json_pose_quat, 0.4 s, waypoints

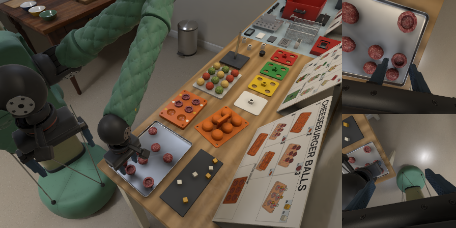R 637 77 1139, 0 0 -100, 0 -100 0, 110. L 627 208 912, 0 0 -100, 20 -98 0, 46. Base. Camera 1010 108 1579, -52 41 -75, 65 76 -4
{"right": {"position": [0.637, 0.077, 1.139], "rotation": [0.001, 1.000, 0.000, -0.001], "gripper": 0.110}, "left": {"position": [0.627, 0.208, 0.912], "rotation": [0.001, -0.995, -0.101, 0.002], "gripper": 0.046}, "base": [0.000, 0.000, 0.000]}

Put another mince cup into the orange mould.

{"right": {"rotation": [0.001, 1.000, 0.000, -0.002]}, "left": {"position": [0.627, 0.208, 0.891], "rotation": [-0.001, -0.995, -0.101, 0.001]}}
